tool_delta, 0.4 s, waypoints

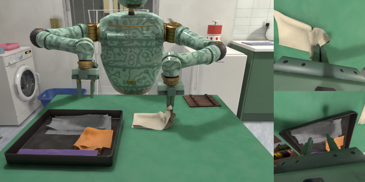R -230 353 876, -3 97 -23, 100 1 -7, 46. L 146 408 849, 3 100 0, 100 -3 -4, 3. Base. Camera 479, 0 36 93, 100 1 0

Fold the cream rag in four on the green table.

R500500500 L502471485494500503497 B500500500
